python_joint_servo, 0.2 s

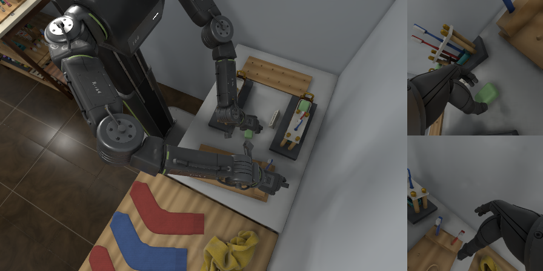R joints 86 38 -114 64 99 -26 21, 671 -228 238, -4 22 -98, 99 15 0, 81, tips 12 -10 103, 20 90 104, 6 89 105, -8 34 55, -18 33 50. L joints 51 -6 -97 45 21 -72 92, 535 -8 47, -7 19 -98, -95 -32 1, 47, tips 13 -9 104, 20 -69 105, 5 -69 105, -9 -34 55, -18 -33 50. Torso joints 923. Base. Camera 613 -443 978, -25 32 -92, 88 46 -8
right.servo_j([1.497, 0.657, -1.998, 1.119, 1.723, -0.446, 0.370])
right.gripper.move(0.081)
right.move_thumb(0.012, -0.010, 0.103)
right.move_index(0.020, 0.090, 0.104)
right.move_middle(0.006, 0.089, 0.105)
right.move_ring(-0.008, 0.034, 0.055)
right.move_little(-0.018, 0.033, 0.050)
left.servo_j([0.893, -0.113, -1.695, 0.780, 0.368, -1.250, 1.608])
left.gripper.move(0.047)
left.move_thumb(0.013, -0.009, 0.104)
left.move_index(0.020, -0.069, 0.105)
left.move_middle(0.005, -0.069, 0.105)
left.move_ring(-0.009, -0.034, 0.055)
left.move_little(-0.018, -0.033, 0.050)
torso.move(0.923)
base.move(0.000, 0.000, 0.000)

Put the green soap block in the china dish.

right.servo_j([1.496, 0.657, -1.998, 1.118, 1.724, -0.446, 0.368])
right.move_thumb(0.012, -0.011, 0.103)
right.move_middle(0.006, 0.090, 0.105)
right.move_ring(-0.008, 0.034, 0.054)
left.servo_j([0.847, -0.148, -1.672, 0.674, 0.323, -1.182, 1.595])
left.gripper.move(0.048)
left.move_thumb(0.013, -0.009, 0.105)
